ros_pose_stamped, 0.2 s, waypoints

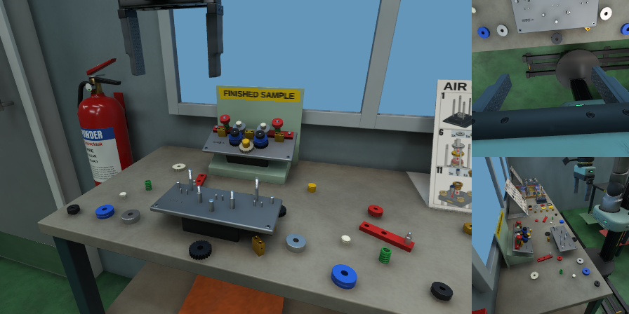R 433 218 318, 0 0 -100, 0 -100 0, 110. Base. Camera 93 19 345, 87 29 -39, 31 -95 -1
pose: {position: {x: 0.4325, y: 0.2185, z: 0.3184}, orientation: {x: -1.000, y: 0.000, z: 0.000, w: 0.001}}
gripper: {position: 0.1100}
base: {forward: 0.0000, left: 0.0000, turn_left: 0.000}

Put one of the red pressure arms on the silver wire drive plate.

pose: {position: {x: 0.4325, y: 0.2202, z: 0.3181}, orientation: {x: -1.000, y: 0.000, z: 0.000, w: 0.000}}
base: {forward: 0.0000, left: 0.0376, turn_left: 0.000}
